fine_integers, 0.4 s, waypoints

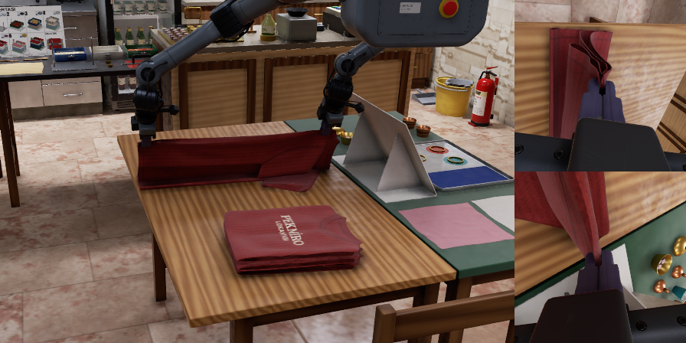R 499 39 168, 53 3 -85, 85 5 53, 5. L 462 643 169, 53 3 -85, 85 5 53, 4. Base. Camera -1500 666 887, 90 -18 -39, -18 -98 2
49879,3861,16798,18527,19710,5646,492,46227,64313,16947,18497,19690,5668,438,0,0,0

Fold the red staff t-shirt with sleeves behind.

47281,3741,14138,18530,19701,5652,643,43669,64185,14303,18477,19683,5701,0,-2,-2,0
